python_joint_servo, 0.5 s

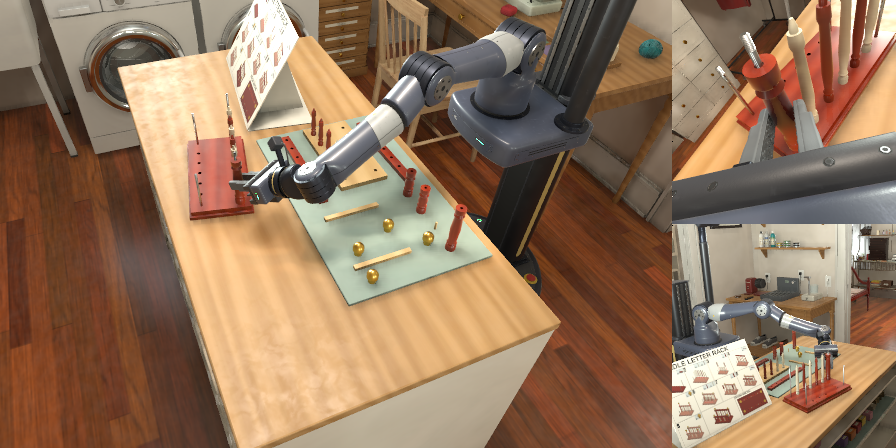R joints -18 89 17 -69 68 99, 823 47 88, 52 -74 -42, -82 -57 -1, 23. Torso joints 575. Base. Camera 1029 966 891, -32 -63 -71, -91 41 4
arm.servo_j([-0.317, 1.558, 0.292, -1.207, 1.189, 1.721])
arm.gripper.move(0.023)
torso.move(0.575)
base.move(0.000, 0.000, 0.000)

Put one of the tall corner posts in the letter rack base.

arm.servo_j([-0.318, 1.561, 0.286, -1.206, 1.192, 1.715])
arm.gripper.move(0.038)
